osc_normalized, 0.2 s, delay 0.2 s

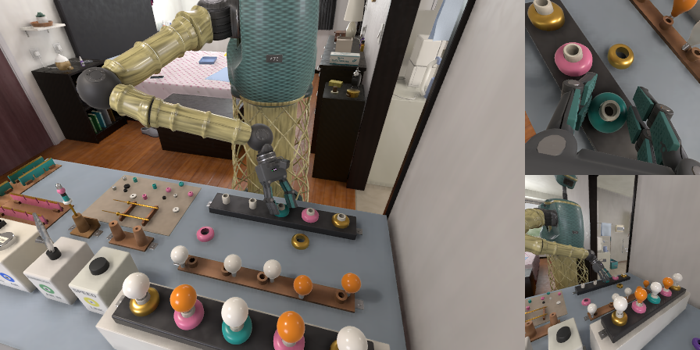R 634 15 60, 57 31 -76, 47 -88 0, 53. Camera 1251 -50 656, -79 0 -61, 1 100 -1

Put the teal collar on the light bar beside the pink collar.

[0.000, 0.000, 0.000, 0.000, 0.000, 0.000, -0.39]
